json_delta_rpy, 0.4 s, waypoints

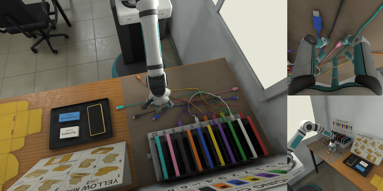R 672 33 847, 2 15 -99, -91 41 5, 62, tips 0 -39 146, 37 -12 146, 23 31 147, -23 32 147, -37 -12 147. Base. Camera 929 -98 1599, -38 6 -92, 20 98 -2

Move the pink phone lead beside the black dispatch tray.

{"arm": {"position": {"x": -0.4, "y": -0.6, "z": -10.4}, "rotation": {"roll": 0.0, "pitch": -0.1, "yaw": 0.0}, "thumb": {"thumb_x": 0.0, "thumb_y": -0.7, "thumb_z": -0.3}, "index": {"index_x": 0.6, "index_y": -0.4, "index_z": 0.7}, "middle": {"middle_x": 0.3, "middle_y": 0.6, "middle_z": -0.2}, "ring": {"ring_x": -0.2, "ring_y": 0.2, "ring_z": 0.1}, "little": {"little_x": -0.7, "little_y": -0.1, "little_z": -0.5}}, "base": {"forward": 0.1, "left": 0.0, "turn_left": 0.0}}
